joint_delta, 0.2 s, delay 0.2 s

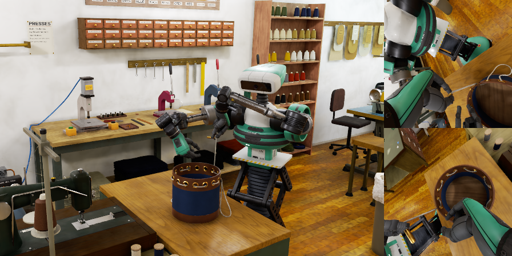R joints 84 34 -63 68 114 -107 35, 467 -118 1119, -85 29 -45, 53 46 -71, 8, tips 15 30 125, 15 63 126, 6 43 74, -10 40 66, -21 39 59. L joints 107 16 -76 83 123 -98 -122, 415 -63 1191, 31 -43 -85, 92 -9 38, 0, tips 16 -38 124, 17 -57 125, 7 -45 62, -10 -43 56, -22 -42 51. Torso joints 299. Base. Camera 2010 835 1708, -81 -52 -25, -54 84 2

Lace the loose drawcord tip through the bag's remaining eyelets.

R512549512539454531461501t500499500i500500500m500500500r500500499l500500499 L440526599443616518372500t501492497i501508497m500500500r500500500l501501500 B500500500
